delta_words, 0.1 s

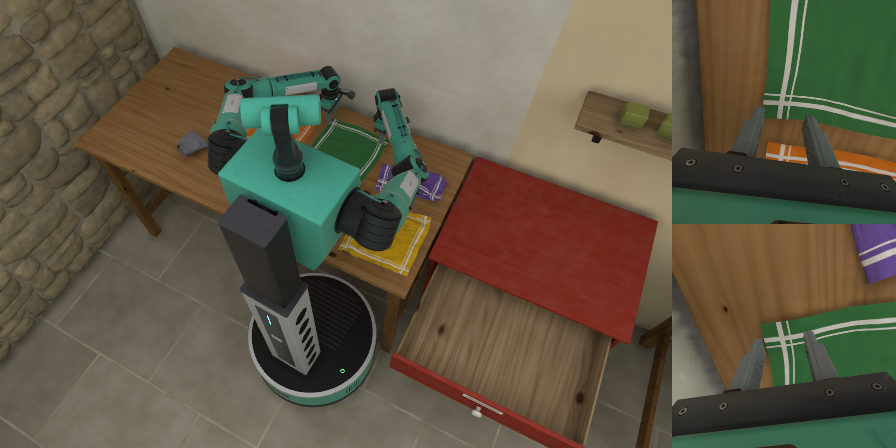R 144 1540 1354, 1 100 -1, -46 -1 -89, 43. L -72 1539 1474, 1 100 0, -47 0 -88, 42. Base. Camera 2385, -3 85 52, 100 4 0

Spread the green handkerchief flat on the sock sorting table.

R left 1 down 8 away 3 tipaway 0 L left 1 down 8 away 3 tipaway 0
